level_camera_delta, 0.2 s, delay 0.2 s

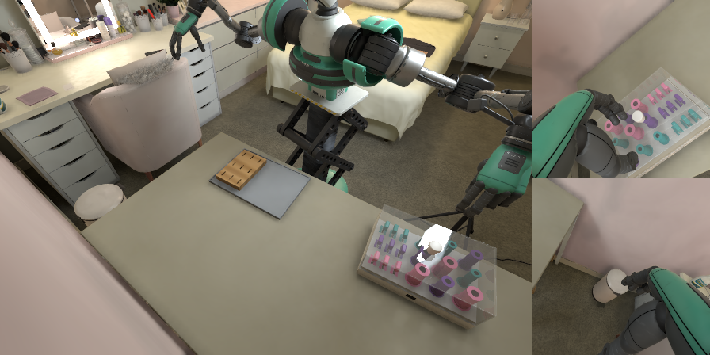R -316 413 1091, 0 100 0, -78 0 -63, 96, tips 15 -12 123, 21 106 124, 4 106 125, -13 107 122, -28 104 102. L 450 468 367, 2 100 6, 60 -6 80, 48, tips 15 -16 124, 24 -78 125, 6 -79 126, -10 -40 66, -21 -40 59. Base. Camera 719, -1 73 69, 100 2 0

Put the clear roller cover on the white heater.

done
